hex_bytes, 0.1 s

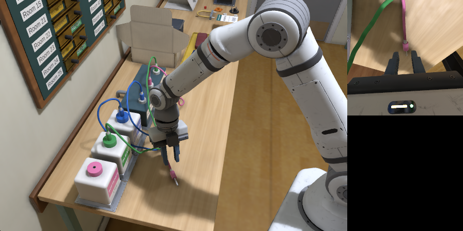R 2 753 581, 9 96 -26, 93 1 36, 26. Camera 825, 1 69 72, 100 -1 0

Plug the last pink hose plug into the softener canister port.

8047FB80D800800800C2A
